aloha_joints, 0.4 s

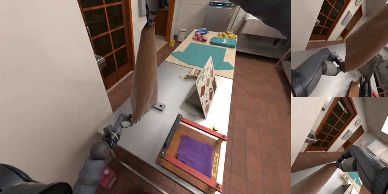R joints 112 11 -70 91 61 -79 57, 544 108 605, 38 19 -91, 81 41 42, 0, tips 14 41 125, 17 51 126, 6 45 62, -10 43 56, -22 42 51. L joints -25 1 0 130 23 -32 57, 455 145 194, 60 -74 -30, -78 -63 0, 0, tips 15 -41 125, 16 -54 126, 6 -45 63, -10 -43 56, -22 -42 51. Torso joints 801. Base. Head 14 45. Camera 129 20 695, 69 17 -71, 24 -97 0
[-0.431, 0.023, -0.003, 2.277, 0.399, -0.556, 1.003, 0.00, 0.015, -0.041, 0.125, 0.016, -0.054, 0.126, 0.006, -0.045, 0.063, -0.010, -0.043, 0.056, -0.022, -0.042, 0.051, 1.958, 0.187, -1.215, 1.589, 1.068, -1.372, 0.994, 0.00, 0.014, 0.041, 0.125, 0.017, 0.051, 0.126, 0.006, 0.045, 0.062, -0.010, 0.043, 0.056, -0.022, 0.042, 0.051, 0.801, 0.000, 0.000, 0.000, 0.244, 0.784]

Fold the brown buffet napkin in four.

[-0.379, 0.281, 0.093, 2.384, 0.453, -0.777, 1.155, 0.00, 0.016, -0.053, 0.120, 0.018, -0.043, 0.121, 0.006, -0.045, 0.063, -0.010, -0.043, 0.056, -0.021, -0.041, 0.052, 1.916, 0.195, -1.278, 1.501, 0.994, -1.328, 0.986, 0.00, 0.016, 0.055, 0.120, 0.019, 0.038, 0.121, 0.006, 0.045, 0.063, -0.011, 0.044, 0.055, -0.021, 0.041, 0.051, 0.801, 0.000, 0.000, 0.000, 0.243, 0.784]
